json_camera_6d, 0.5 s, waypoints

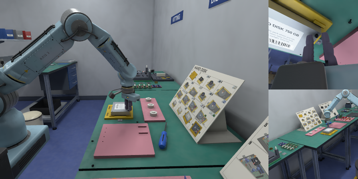R -37 98 868, 0 96 28, 71 20 -68, 16. Base. Camera 1219, 0 -96 -29
{"arm": {"position": [-0.037, 0.098, 0.868], "rotation": [0.705, -0.195, 0.682, 0.709, 0.199, -0.677], "gripper": 0.016}, "base": [0.000, 0.000, 0.000]}

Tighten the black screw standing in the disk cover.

{"arm": {"position": [-0.038, 0.100, 0.861], "rotation": [-0.260, -0.269, 0.927, 0.966, -0.077, 0.249], "gripper": 0.016}, "base": [0.000, 0.000, 0.000]}
